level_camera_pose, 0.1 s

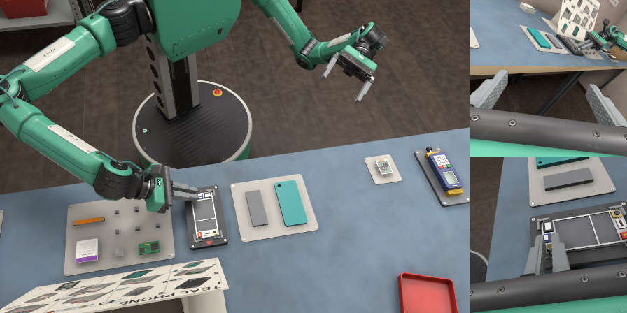R -94 896 499, 81 57 15, 18 0 -98, 9. L 327 841 830, -52 19 -83, -83 -34 45, 110. Base. Camera 1755, 1 82 57, 100 -2 0
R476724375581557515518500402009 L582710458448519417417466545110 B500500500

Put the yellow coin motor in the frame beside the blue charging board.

R477725375581557515518500402006
